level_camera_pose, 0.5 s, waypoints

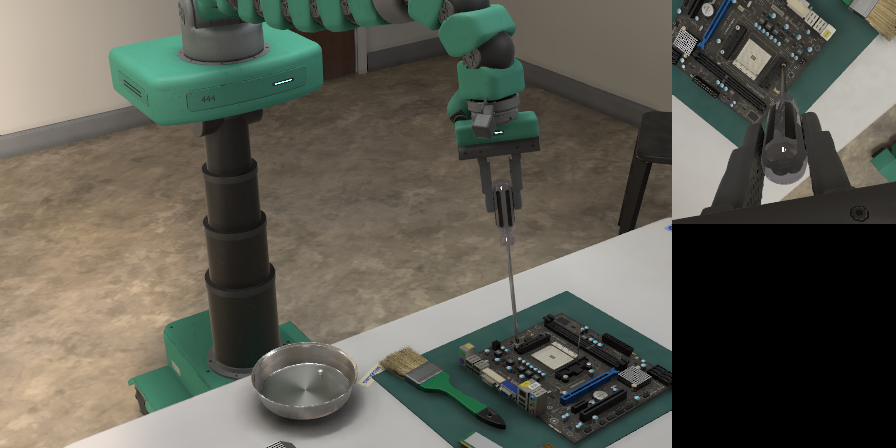R 215 608 1210, 11 98 -16, -99 12 7, 27. Camera 846, -2 46 89, 100 4 0
R554652552511598484401512507027

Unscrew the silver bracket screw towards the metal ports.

R554650553511598484402514517000
